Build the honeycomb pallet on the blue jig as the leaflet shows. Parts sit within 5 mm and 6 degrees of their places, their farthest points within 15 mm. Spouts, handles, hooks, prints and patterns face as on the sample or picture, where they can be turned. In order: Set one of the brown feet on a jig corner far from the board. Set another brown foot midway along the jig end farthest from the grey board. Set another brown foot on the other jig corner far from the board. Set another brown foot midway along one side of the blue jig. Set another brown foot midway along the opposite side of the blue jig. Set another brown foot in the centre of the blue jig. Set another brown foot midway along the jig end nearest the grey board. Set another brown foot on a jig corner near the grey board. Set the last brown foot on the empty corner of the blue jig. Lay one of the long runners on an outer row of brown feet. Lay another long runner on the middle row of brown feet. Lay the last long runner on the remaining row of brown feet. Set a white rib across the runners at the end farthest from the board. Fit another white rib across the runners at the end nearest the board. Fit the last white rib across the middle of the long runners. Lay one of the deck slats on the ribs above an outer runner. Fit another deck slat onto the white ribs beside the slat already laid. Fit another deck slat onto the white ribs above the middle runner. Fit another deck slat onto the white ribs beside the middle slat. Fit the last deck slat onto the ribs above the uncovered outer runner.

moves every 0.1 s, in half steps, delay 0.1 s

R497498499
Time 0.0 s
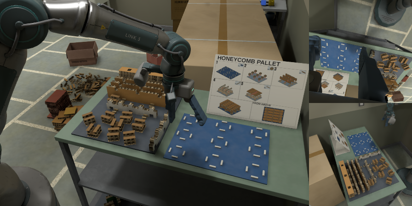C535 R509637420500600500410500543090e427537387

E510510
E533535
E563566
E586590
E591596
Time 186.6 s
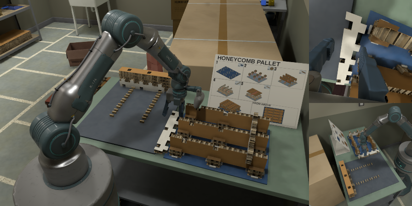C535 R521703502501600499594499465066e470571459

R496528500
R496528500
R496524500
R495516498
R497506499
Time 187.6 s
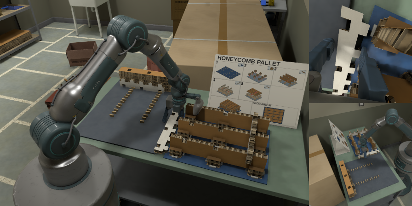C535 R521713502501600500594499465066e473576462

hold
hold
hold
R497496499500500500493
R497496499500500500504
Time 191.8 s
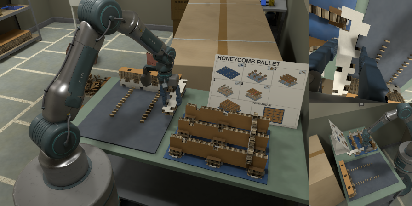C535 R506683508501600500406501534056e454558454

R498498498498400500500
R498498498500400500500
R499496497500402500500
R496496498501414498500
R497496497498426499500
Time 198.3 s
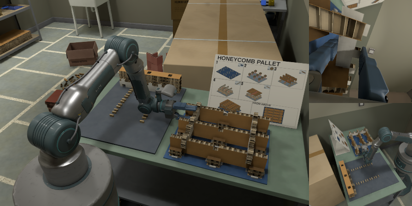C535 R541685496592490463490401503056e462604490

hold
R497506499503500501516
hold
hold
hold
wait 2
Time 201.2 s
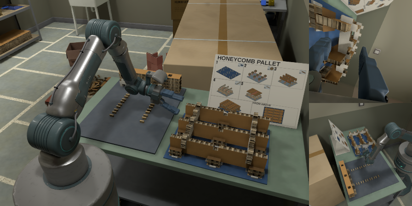C535 R525676505590516460514401493072e447584488

R479494526516512534493
R477494525519512533500
R476496527519514531487
R475496528520516530500
R474496530520518530493
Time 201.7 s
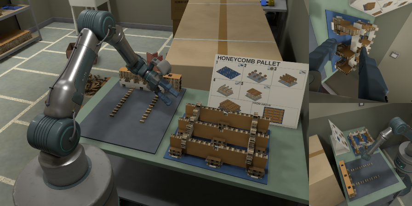C535 R520675511577546456539411476061e444575482

R472496530521518529500
R470498531519518528493
R471498532520520527500
R471498534523522525494
R471498536523522523500
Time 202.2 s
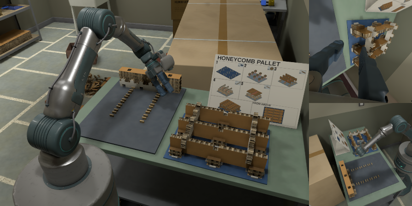C535 R512675521551574456556433451045e445573479

R468498536523522522493
R467498537524524521500
R467498540524526518500
R467500540523526516500
R467500542524528515500
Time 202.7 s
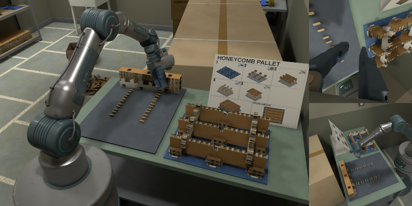C535 R504675532525591466553458427032e448574479

R465498542523530513500
R466498543522530513500
R467500544521532511500
R467500545521532507500
R466500545519534505500
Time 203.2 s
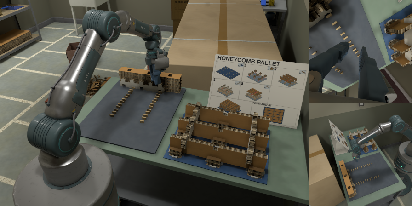C535 R496676544507598481534480408032e449575479

R466500544518536503500
R468502542516536504500
R469502544514536502500
R470502542510536501500
R469502542508538500500
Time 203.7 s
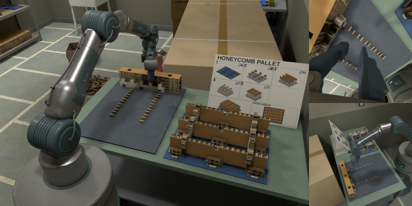C535 R488677556500600496501496400032e448576481

R472502540506538500500
R472502536504538499500
R474502534502538500500
R474504532502538499500
R475506530500538500500
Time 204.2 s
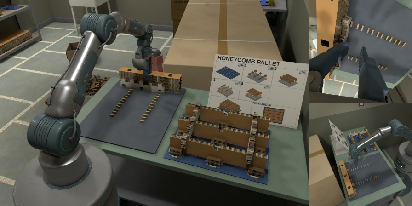C535 R480678567500600500466500406032e445580486

R476504530500540500500
R479504528500540500500
R479504526502538499500
R481506525502538499500
R483504523500538500500
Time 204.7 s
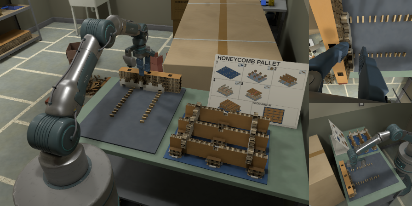C535 R475680576500600500434500425032e442586491

R483506520501538501500
R483506520502538501500
R484506518500538500500
R488508516500540500500
R488506514500540500500
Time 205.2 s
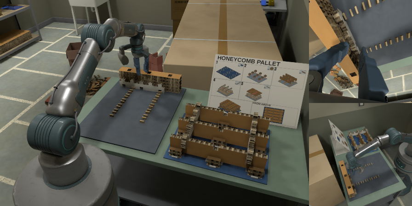C535 R470682582500600500412500453032e441592495

R488506512500538500500
R488508511503538499500
R492508508502538501500
R493506507500538500500
R493510507500538500500
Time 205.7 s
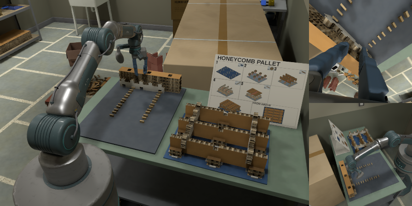C535 R468685586500600500401500489032e440597498

R494510506500538500500
R496510502500538500500
R496512500500534500500
R496512499502530500500
R498510499502522500500
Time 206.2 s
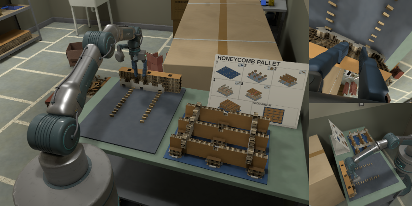C535 R467688588500600500402500521032e439601500

R499508498500514500500
R499504498
R499500496500502500500
hold
hold
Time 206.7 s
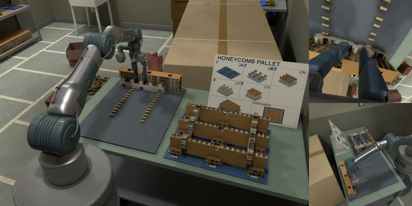C535 R467691588500600500407500536032e439602500

R501504502
R501512504
R503526507
R504532509
R504538505
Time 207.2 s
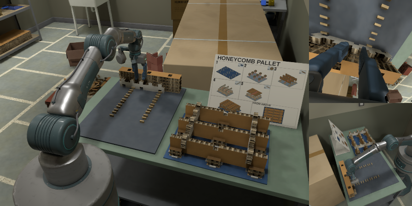C535 R467693589500600500407500536032e440605501

R505536502
R504526499
R501514497
hold
R499500496
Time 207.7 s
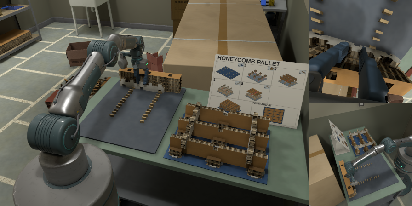C535 R468703591500600500407500536032e441612503

R499498496500500500486
hold
hold
hold
hold
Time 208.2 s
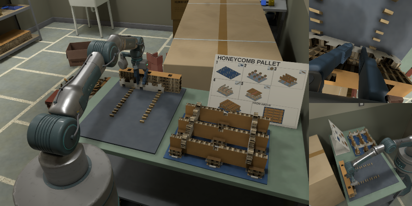C535 R468703590500600500407500536022e441612503

R499496496502500499493
R499496496502500499504
hold
hold
hold
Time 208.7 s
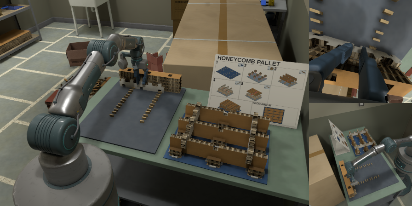C535 R468703590500600501407500536022e441611503

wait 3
R499492498
R499484498
R499472496
R498464494
R496458489
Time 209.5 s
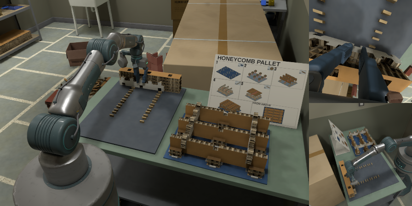C535 R468699590501600501407500536022e441610502

R493458481
R488456468
R487458456500502500500
R502460444500508500500
R524466435498516501500
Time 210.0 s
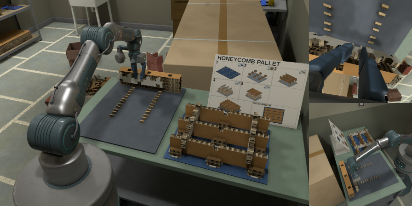C535 R466690584501600501407500536022e439595497

R548472426498524501500
R561476422498530501500
R569476420500532500500
R570476421499532498500
R569476419499532498500
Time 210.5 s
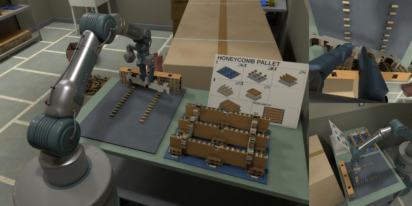C535 R479683565500600501417500556022e444579485

R568478422499532498500
R569478421500532500500
R568478421499534501500
R569478420499534499500
R569478422498532499500
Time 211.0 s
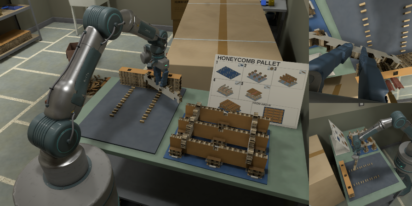C535 R500677542500600501441499581022e452570472

R567476420498532499500
R567478419498532499500
R568480420500532500500
R570482421500532500500
R568488420498532499500
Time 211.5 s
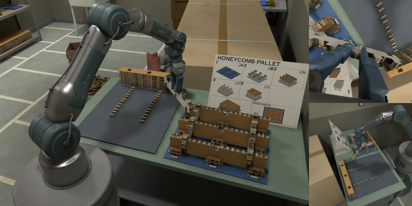C535 R520672520500600501468499595022e460565460

R568492420498532499500
R568494419499534498500
R569498418500534498500
R568500421500532498500
R569502421498532500500
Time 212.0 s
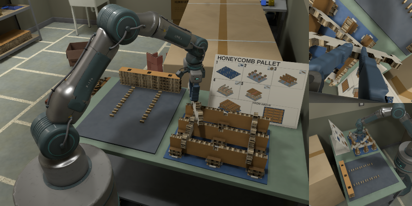C535 R539671499500600501499499600022e468564450

R570504420498532500500
R570508420500532498500
R565510422500532498500
R561510428500530498500
R545514446499522498500
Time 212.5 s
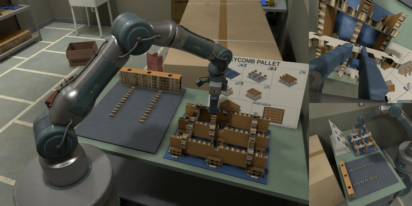C535 R558674478500600500529500596022e479569442

R528518465499514498500
R513516482499508498500
R501510493
R497504499
hold
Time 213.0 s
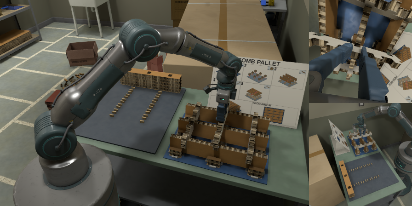C535 R564678471501600500538500592022e484573439

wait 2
R497498499
R497502499
R497510499
R497518499
R497522499
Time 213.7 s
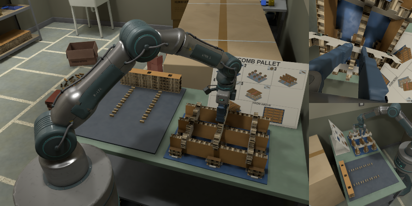C535 R564680472501600500538500592022e484574439

R497524499
R497526499
R497528499
R497526499
R497528499
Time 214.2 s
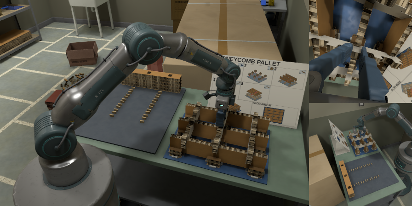C535 R564686471501600500538499592022e486576440

R497524499
R497516497
R497514497
hold
hold
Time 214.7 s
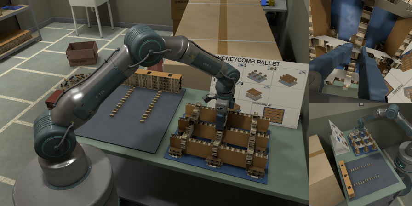C535 R564690472501600500538499592022e488578440

R497506499
R497498497500500500511
R497496497
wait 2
R497496499
R500496504
R501496508
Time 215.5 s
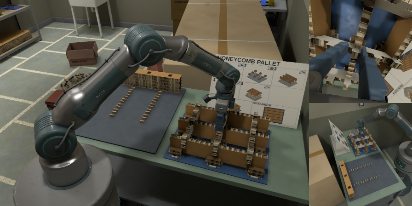C535 R564690472501600500538500592033e487578440

hold
hold
hold
R497488499
R498478501
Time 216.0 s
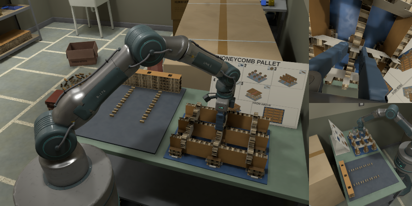C535 R565690473501600500538500592033e488579441

R495464504500498500500
R492456508500494500505
R483462518500484500500
R475474529500476500511
R467488539500468500500
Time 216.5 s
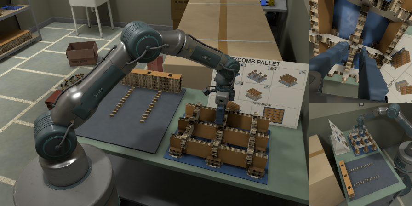C535 R563682475501600500533499594033e484575441

R465496544500464500505
R463498547500462500500
R463498548500462500505
R463498547500462500500
R464498546500462500506
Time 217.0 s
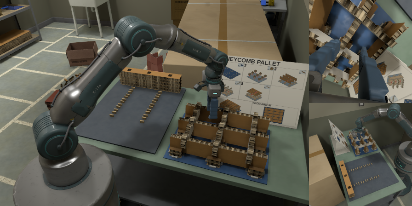C535 R554681487501600500500500600054e480573446

R463498545500464500500
R463498547500464500505
R463498547500462500500
R464498546500462500500
R462498546500462500500
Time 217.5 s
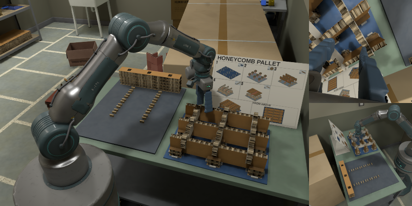C535 R546681499501600500469501595065e475572453

R461498546500462500500
R463498546500464500500
R465500547500464500500
R463500547500462500500
R462498547500462500500
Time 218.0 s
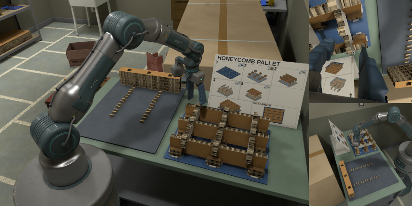C535 R536681514502600499435502576065e471572459

R463498548500462500500
R464498547501462502500
R465498546501464502500
R464498547500464500500
R464500547500462500500
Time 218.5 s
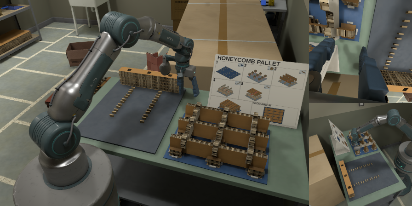C535 R526682527501600500412501548065e466574466

R462500546502462499500
R464498545502464499500
R463496546500464500500
R463498547500462500500
R463502548500462500500
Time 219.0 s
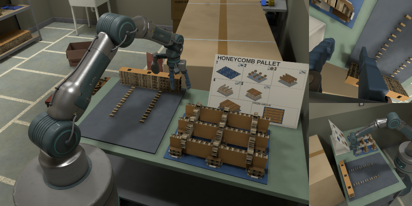C535 R517682540502600500401502514065e462577473

R463500547500462498500
R464498546502462498500
R462498545502464500500
R463498547500464500500
R463500547500462500500
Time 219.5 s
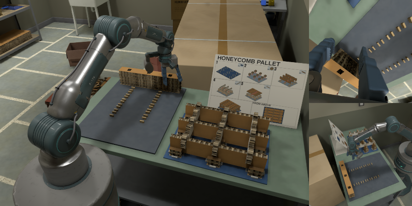C535 R507683553502600501402502479065e458581479

R463500548500462500500
R465498547503464499500
R464498545503464499500
R463498546500462500500
R463500547500462500500
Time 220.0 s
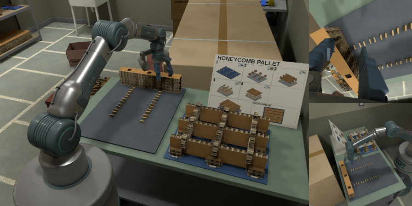C535 R498683566502600501416503446065e454587486

R462500547501462498500
R463498545501462498500
R463498545500462500500
R464502547500464500500
R464500546503466500500
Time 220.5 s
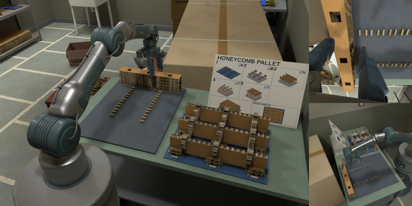C535 R490683578502600502438503422065e449597494

R466498540503468501500
R475498530502474499500
R482500518500484500500
R492498506500492500500
hold
